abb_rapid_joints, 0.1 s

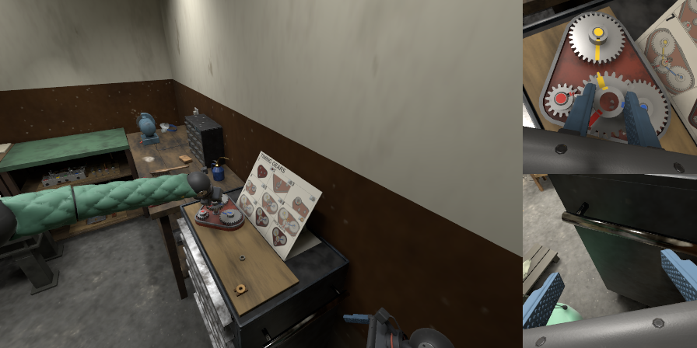R joints -17 28 -2 128 68 -67 128, 515 -202 9, 35 74 -57, 92 -40 4, 110. L joints 78 45 -94 91 -131 51 56, 969 257 135, 63 -6 -78, -10 -100 0, 32. Torso joints 904. Base. Camera 153 6 730, 87 5 -49, 6 -100 0
T_ROB_R: MoveAbsJ [-17.1,28.2,-1.5,127.6,67.6,-66.5,127.6], vmax, fine, tool0;
T_ROB_R: g_MoveTo 110.0;
T_ROB_L: MoveAbsJ [78.5,45.2,-93.8,90.8,-131.0,51.3,55.7], vmax, fine, tool0;
T_ROB_L: g_MoveTo 32.4;
Set_torso [904.4];
Set_base [0.0,0.0,0.0];

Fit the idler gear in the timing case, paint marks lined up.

T_ROB_R: MoveAbsJ [-17.1,28.3,-1.5,127.7,67.6,-66.6,127.7], vmax, fine, tool0;
T_ROB_L: MoveAbsJ [79.5,44.9,-95.1,86.0,-122.6,43.5,41.1], vmax, fine, tool0;
T_ROB_L: g_MoveTo 0.0;
Set_torso [903.4];
